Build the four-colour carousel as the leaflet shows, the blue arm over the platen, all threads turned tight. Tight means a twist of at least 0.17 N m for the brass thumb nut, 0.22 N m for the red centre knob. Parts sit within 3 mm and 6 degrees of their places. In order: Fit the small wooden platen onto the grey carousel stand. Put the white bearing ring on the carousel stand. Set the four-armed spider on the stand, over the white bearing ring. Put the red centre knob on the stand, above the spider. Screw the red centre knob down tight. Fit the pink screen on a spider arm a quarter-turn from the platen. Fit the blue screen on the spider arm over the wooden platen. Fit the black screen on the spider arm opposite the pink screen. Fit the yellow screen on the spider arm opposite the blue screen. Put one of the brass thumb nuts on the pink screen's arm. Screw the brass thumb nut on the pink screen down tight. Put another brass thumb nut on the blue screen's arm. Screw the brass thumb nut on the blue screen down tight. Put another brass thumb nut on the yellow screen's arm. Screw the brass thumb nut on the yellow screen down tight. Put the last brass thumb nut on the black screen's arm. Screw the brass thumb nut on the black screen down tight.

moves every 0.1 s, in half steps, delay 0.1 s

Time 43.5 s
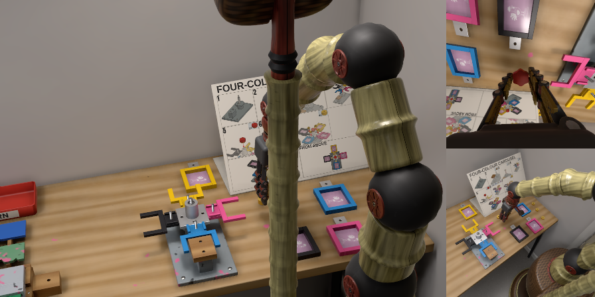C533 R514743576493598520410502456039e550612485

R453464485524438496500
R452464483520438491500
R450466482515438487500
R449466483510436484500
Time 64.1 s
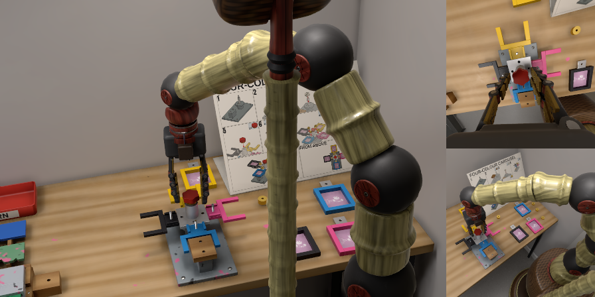C533 R466731560500600501599499515050e531613492

R503496500500548500500
R501496499499590501500
R503498497501610501500
R503498497501616501500
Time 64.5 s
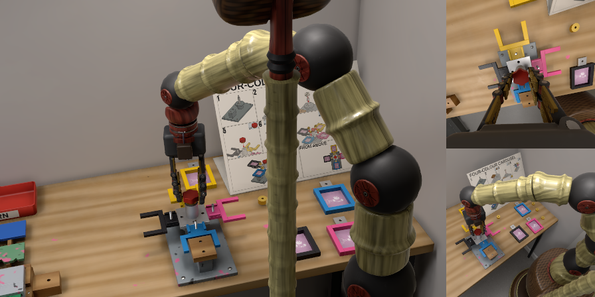C533 R466731560500600501600500492039e531614492

R504498499500616503495
R504498499499618501500
R504496496500618500500
R504496496500618500500
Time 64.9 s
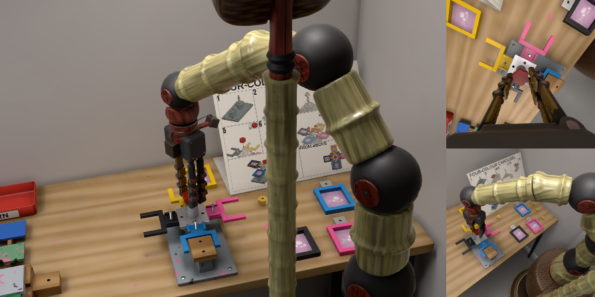C533 R466731560500600501557501418039e531614492

R504496496500618503500
R504496496500616503500
R504496496500616500500
R504496496500618500500
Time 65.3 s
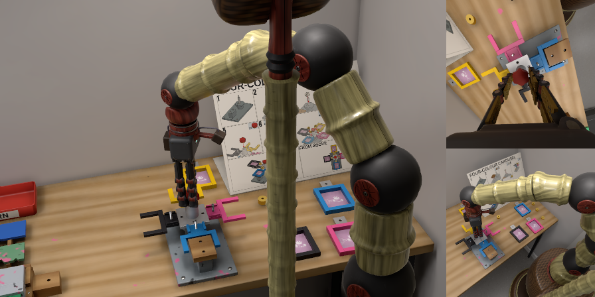C533 R466731560500600501472501404039e531614492

R503496494500618500500
R503496494500618503500
R503496494500618503500
R503496494499618501500
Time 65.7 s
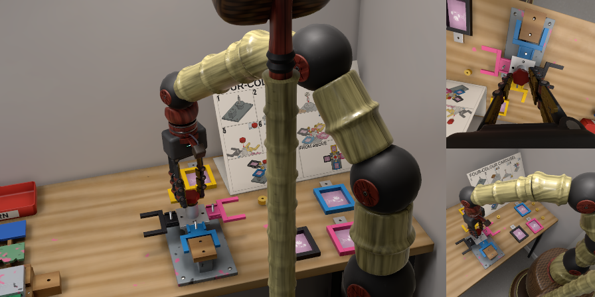C533 R466731560501600501408501462039e531614492

R501496496499616501500
R501496496500616503500
R501496496500618503500
R503496497500618503500
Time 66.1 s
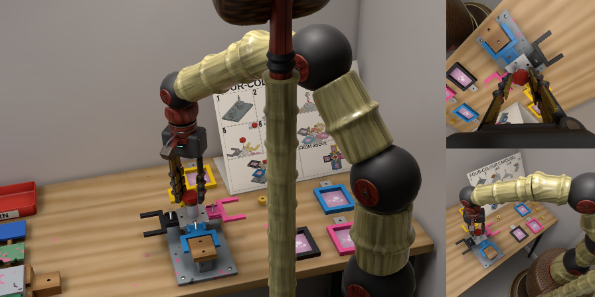C533 R466731560501600500412501547039e531614492

R503496497500618503500
R503496497501618501500
R503496497501614501511
R503496497501600501500
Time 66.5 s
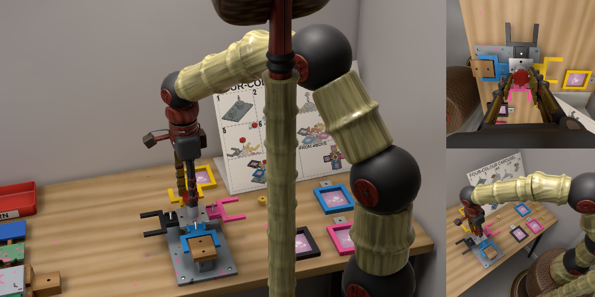C533 R466731560500600500482500598039e531614492

R503496497501574501500
R504496496500514500500
R504496496501452499500
R501496499501410499500
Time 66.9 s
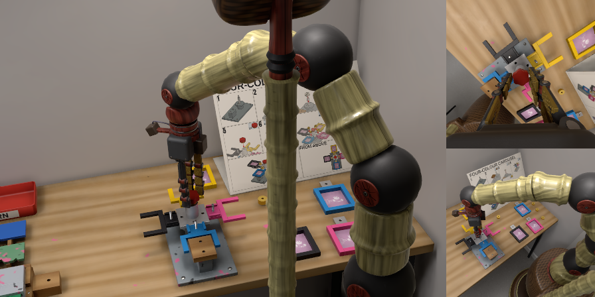C533 R466731560500600500530500596044e531614492

R500498497500390500500
R501498499499384499500
R504496499499384499500
R503496497500382500500
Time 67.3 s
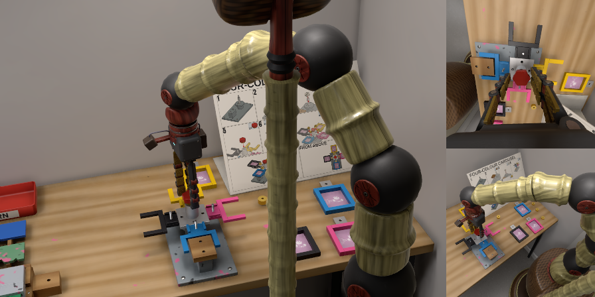C533 R466731560501600500455500589050e531614492

R503496497500382500500
R503496497500384500500
R503496500501384499500
R503496500501382499500
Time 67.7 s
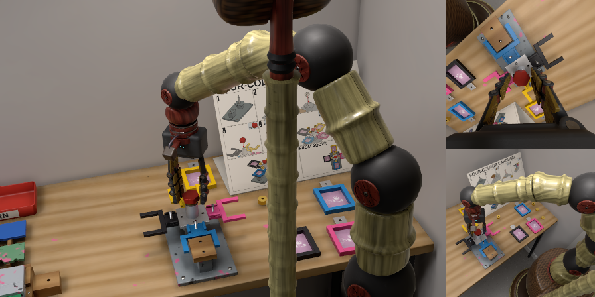C533 R466731560500600500402500521050e531614492

R503496500499382499500
R503496500499384499500
R503498500500384500500
R503498497501382499500
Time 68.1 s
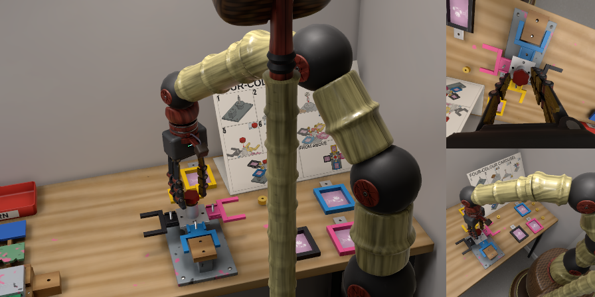C533 R466731560501600500422501437050e531614492

R503496497501382499500
R501496499500382500500
R501496499499384499500
R501496499500384497500
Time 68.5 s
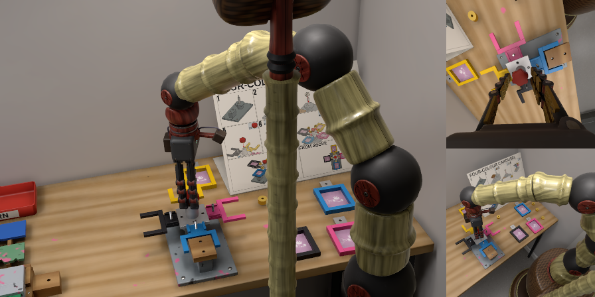C533 R466731560500600501500501400050e531614492

R501496499501382499500
R501498499500382500500
R501496499500384500500
R501496499500384500500
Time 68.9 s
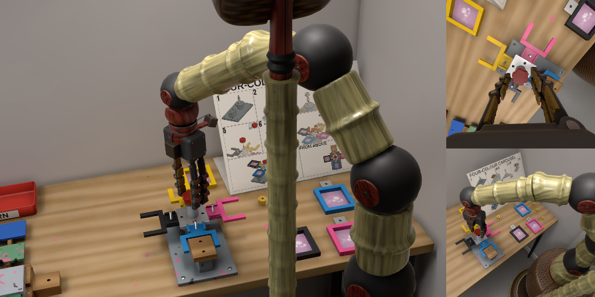C533 R466731560501600501578500437050e531614492

R503496497500386500485
R503498497500400500500
R501496499500420500500
R501496499500454500500
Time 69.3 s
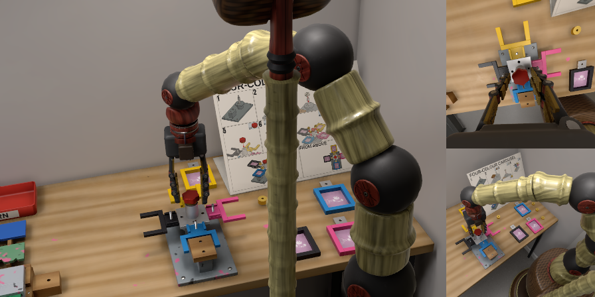C533 R466731560500600501599500515050e531613492

hold
hold
hold
hold
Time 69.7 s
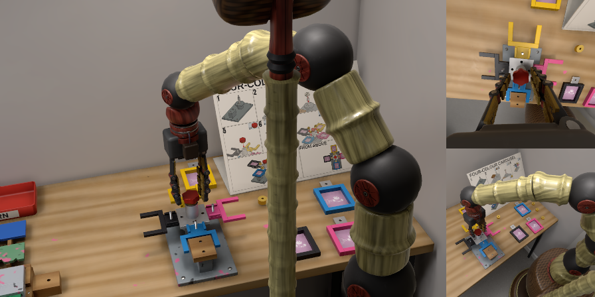C533 R466731560500600501594500535047e531614492

hold
R501496499500532500500
R501496499500566500494
R501496499500592500500
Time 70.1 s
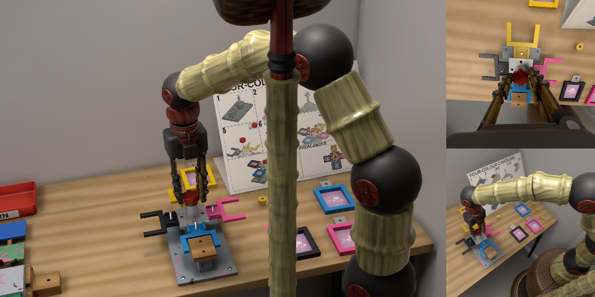C533 R466731560500600501597500526039e531614492

R503496497501610501500
R503496497501616501500
R503496497500616503500
R503496497500618503500
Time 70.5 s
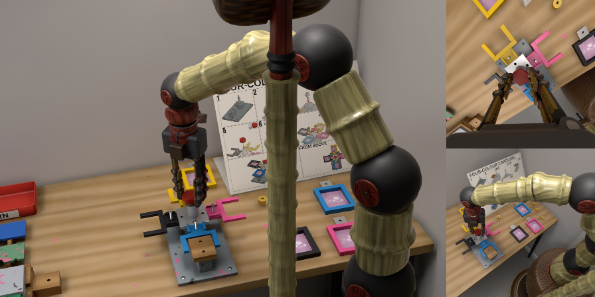C533 R466731560501600501587500450039e531614492

R504496499500618503500
R506496497501618501500
R504496496501618501500
R504496496501618501500
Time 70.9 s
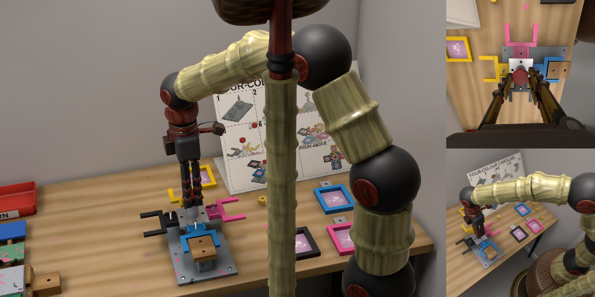C533 R466731560501600501516500401039e531614492

R504496496501616501500
R504496496501616501500
R504496496501618501500
R504496496501618501500
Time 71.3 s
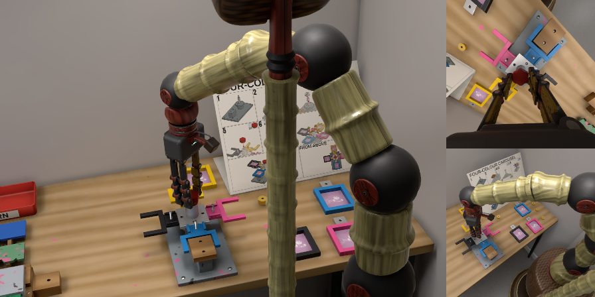C533 R466731560501600501434501425039e531614492

R503496494500618500500
R503496494499618501500
R503496494499618501500
R503496494500616503500
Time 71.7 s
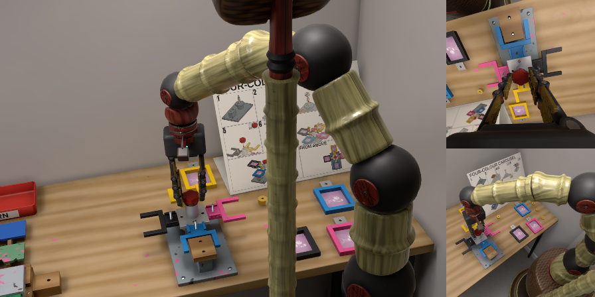C533 R466731560501600501400501505039e531614492

R503496494501616501500
R501496496499618501500
R501496496499618501500
R501496496499618501500
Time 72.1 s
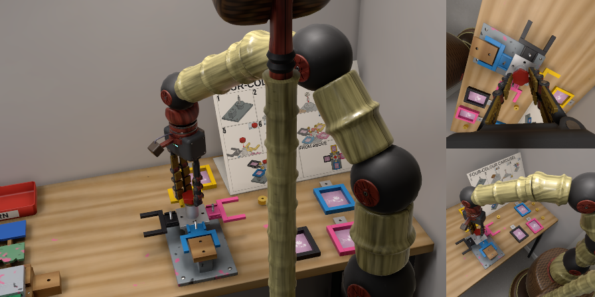C533 R466731560500600500441500581039e531614492

R501496496500614500511
R501496496501600501500
R501496496501574501500
R501496496499514501500
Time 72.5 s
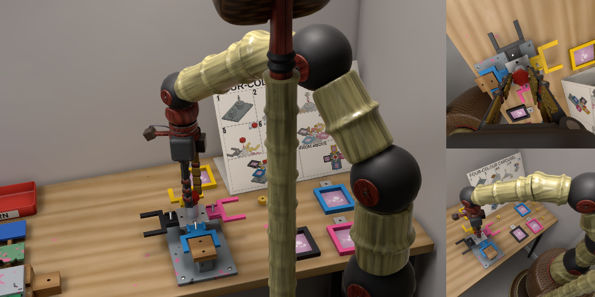C533 R466731560500600501521499598039e531614492

R503496497500452500500
R503498500500410500500
R501498499499390499500
R503496497499384499500
